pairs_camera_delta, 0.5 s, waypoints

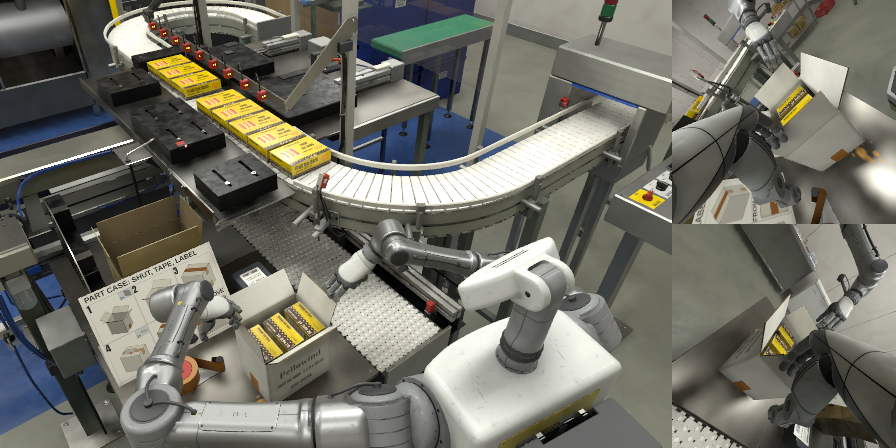R 26 200 1490, -24 57 79, -78 37 -50, 53, tips 12 13 134, 23 82 135, 5 83 134, -11 89 131. L -310 288 1370, -11 67 73, -78 40 -48, 67, tips 12 -8 134, 24 -93 135, 5 -89 134, -11 -94 131. Base. Camera 1362, 1 -78 -62

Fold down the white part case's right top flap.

R: position x=-52 y=+44 z=-13 rotation rx=+0.1 ry=+0.5 rz=-1.0 grip=+8 thumb thumb_x=+0 thumb_y=+0 thumb_z=+0 index index_x=+2 index_y=+7 index_z=+0 middle middle_x=+2 middle_y=+10 middle_z=+2 ring ring_x=+0 ring_y=+0 ring_z=+0 | L: position x=+47 y=-3 z=+50 rotation rx=-1.2 ry=+0.0 rz=+0.5 grip=+5 thumb thumb_x=+0 thumb_y=+0 thumb_z=+0 index index_x=+0 index_y=-1 index_z=+0 middle middle_x=+1 middle_y=-8 middle_z=+2 ring ring_x=+0 ring_y=+0 ring_z=+0 | base forward=+0 left=+0 turn_left=+0.0
